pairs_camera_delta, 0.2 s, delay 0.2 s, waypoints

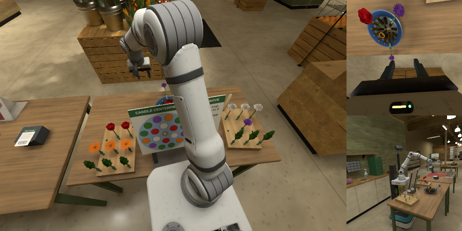R -169 -228 768, 4 32 95, -99 14 0, 52. Base. Head -14 54. Camera 830, 0 -59 -81

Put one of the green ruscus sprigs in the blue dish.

position x=-26 y=+26 z=-47 rotation rx=+1.0 ry=+0.5 rz=+1.5 | base forward=+0 left=+0 turn_left=+0.0
